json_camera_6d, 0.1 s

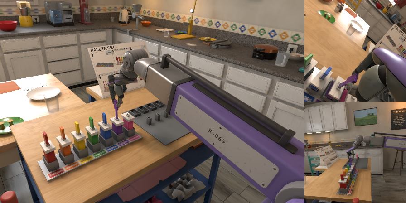R -143 4 877, -5 89 46, -62 -39 68, 2, tips 15 31 122, 16 63 122, 7 33 70, -8 29 64, -17 31 57. Base. Camera 589, 4 -89 -46
{"arm": {"position": [-0.143, 0.004, 0.877], "rotation": [-0.785, 0.245, -0.569, -0.617, -0.389, 0.684], "gripper": 0.002, "thumb": [0.015, 0.031, 0.122], "index": [0.016, 0.063, 0.122], "middle": [0.007, 0.033, 0.070], "ring": [-0.008, 0.029, 0.064], "little": [-0.017, 0.031, 0.057]}, "base": [0.000, 0.000, 0.000]}

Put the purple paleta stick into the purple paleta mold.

{"arm": {"position": [-0.144, 0.032, 0.891], "rotation": [-0.785, 0.245, -0.568, -0.617, -0.390, 0.684], "gripper": 0.000, "thumb": [0.018, 0.046, 0.117], "index": [0.017, 0.051, 0.120], "middle": [0.007, 0.033, 0.070], "ring": [-0.009, 0.029, 0.063], "little": [-0.017, 0.031, 0.057]}, "base": [0.000, 0.000, 0.000]}
